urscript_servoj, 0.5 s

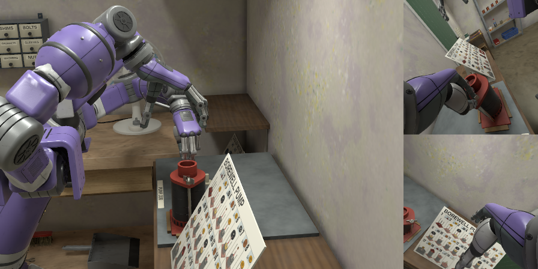R joints 35 121 51 115 117 -88 46, 378 -243 393, 0 0 -100, 100 0 0, 96, tips 15 -12 123, 21 106 124, 4 106 125, -13 107 122. L joints 132 60 -82 125 111 -57 -10, 420 76 177, 1 -12 -99, -26 96 -12, 1, tips 18 -41 122, 23 -58 126, 5 -55 124, -10 -43 56. Torso joints 305. Base. Camera 344 -1233 707, 9 94 -33, 99 -10 -3
servoj([0.6110, 2.1153, 0.8858, 2.0007, 2.0343, -1.5423, 0.8071]) # right
rq_move(0) # right
set_thumb([0.015, -0.012, 0.123]) # right
set_index([0.021, 0.106, 0.124]) # right
set_middle([0.004, 0.106, 0.125]) # right
set_ring([-0.013, 0.107, 0.122]) # right
servoj([2.3056, 1.0521, -1.4232, 2.1753, 1.9354, -0.9965, -0.1801]) # left
rq_move(253) # left
set_thumb([0.018, -0.041, 0.122]) # left
set_index([0.023, -0.058, 0.126]) # left
set_middle([0.005, -0.055, 0.124]) # left
set_ring([-0.010, -0.043, 0.056]) # left
set_torso([0.305])
set_base([0.000, 0.000, 0.0000])

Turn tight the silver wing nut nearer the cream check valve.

servoj([0.6115, 2.1158, 0.8861, 2.0022, 2.0347, -1.5425, 0.8083]) # right
servoj([2.1487, 0.7342, -1.2656, 1.7536, 2.3130, -1.5789, -1.2881]) # left
rq_move(255) # left
set_thumb([0.017, -0.052, 0.118]) # left
set_index([0.022, -0.048, 0.122]) # left
set_middle([0.006, -0.051, 0.122]) # left
set_ring([-0.010, -0.042, 0.056]) # left
set_base([0.000, 0.000, 0.0001])
